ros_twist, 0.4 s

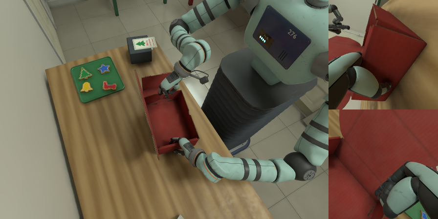R 464 -56 137, 6 4 -100, 100 -3 6, 0, tips 18 37 68, 15 39 104, 5 37 63. L 509 118 25, 40 -23 -89, 7 97 -22, 5, tips 12 -36 102, 18 -52 105, 3 -56 105. Base. Camera 680 285 759, -25 -41 -87, -89 44 5

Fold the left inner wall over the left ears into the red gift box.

right_twist: {linear: {x: -0.020, y: -0.135, z: -0.044}, angular: {x: -0.06, y: 0.10, z: -0.46}}
right_gripper: {position: 0.000}
right_thumb: {thumb_x: 0.000, thumb_y: 0.000, thumb_z: 0.000}
right_index: {index_x: 0.000, index_y: 0.000, index_z: 0.000}
right_middle: {middle_x: 0.000, middle_y: 0.000, middle_z: 0.000}
left_twist: {linear: {x: 0.000, y: 0.000, z: 0.000}, angular: {x: 0.00, y: 0.00, z: 0.00}}
left_gripper: {position: 0.000}
left_thumb: {thumb_x: 0.000, thumb_y: 0.000, thumb_z: 0.000}
left_index: {index_x: 0.000, index_y: 0.000, index_z: 0.000}
left_middle: {middle_x: 0.000, middle_y: 0.000, middle_z: 0.000}
cmd_vel: {linear: {x: 0.000, y: 0.000}, angular: {z: 0.000}}
